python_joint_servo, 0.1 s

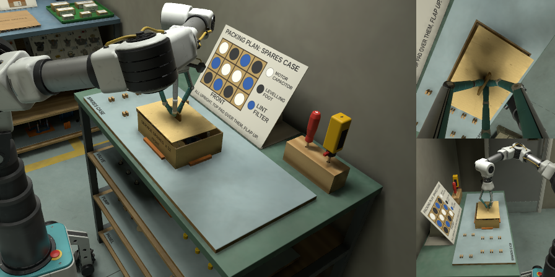R joints 119 42 -110 100 -74 84 44, 515 -139 124, 0 -1 -100, -99 -16 0, 1, tips 0 -10 199, 3 3 199, -4 4 198. Torso joints 297. Base. Camera 112 -1102 764, 39 72 -57, 90 -44 7
arm.servo_j([2.070, 0.736, -1.928, 1.740, -1.289, 1.464, 0.775])
arm.gripper.move(0.001)
arm.move_thumb(0.000, -0.010, 0.199)
arm.move_index(0.003, 0.003, 0.199)
arm.move_middle(-0.004, 0.004, 0.198)
torso.move(0.297)
base.move(0.000, 0.000, 0.000)

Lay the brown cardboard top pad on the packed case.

arm.servo_j([2.063, 0.733, -1.926, 1.746, -1.288, 1.457, 0.785])
arm.gripper.move(0.023)
arm.move_thumb(0.000, 0.010, 0.191)
arm.move_index(-0.020, -0.012, 0.186)
arm.move_middle(0.019, -0.010, 0.186)
